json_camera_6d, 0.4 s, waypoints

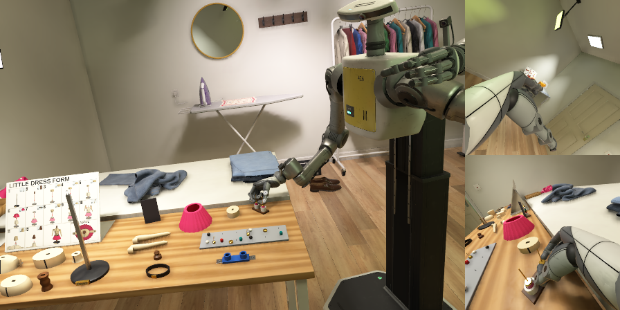R 107 216 1638, -33 85 -40, -83 -6 56, 2, tips 18 37 122, 19 64 123, 7 47 77, -11 44 68. L 337 -175 744, -97 23 7, 2 -22 98, 104, tips 9 10 133, 25 -112 135, 6 -113 135, -11 -113 131. Base. Camera 1481, -13 -95 -30
{"right": {"position": [0.107, 0.216, 1.638], "rotation": [-0.454, -0.517, -0.726, -0.827, -0.060, 0.560], "gripper": 0.002, "thumb": [0.018, 0.037, 0.122], "index": [0.019, 0.064, 0.123], "middle": [0.007, 0.047, 0.077], "ring": [-0.011, 0.044, 0.068]}, "left": {"position": [0.337, -0.175, 0.744], "rotation": [-0.239, -0.949, -0.207, 0.016, -0.217, 0.976], "gripper": 0.104, "thumb": [0.009, 0.010, 0.133], "index": [0.025, -0.112, 0.135], "middle": [0.006, -0.113, 0.135], "ring": [-0.011, -0.113, 0.131]}, "base": [0.000, 0.000, 0.000]}

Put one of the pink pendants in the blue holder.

{"right": {"position": [0.104, 0.195, 1.631], "rotation": [-0.454, -0.517, -0.726, -0.827, -0.060, 0.560], "gripper": 0.000, "thumb": [0.017, 0.042, 0.121], "index": [0.019, 0.061, 0.122], "middle": [0.007, 0.048, 0.072], "ring": [-0.011, 0.044, 0.064]}, "left": {"position": [0.337, -0.175, 0.744], "rotation": [-0.238, -0.949, -0.206, 0.016, -0.216, 0.976], "gripper": 0.104, "thumb": [0.009, 0.010, 0.133], "index": [0.025, -0.112, 0.135], "middle": [0.006, -0.113, 0.135], "ring": [-0.011, -0.113, 0.131]}, "base": [0.000, 0.000, 0.000]}
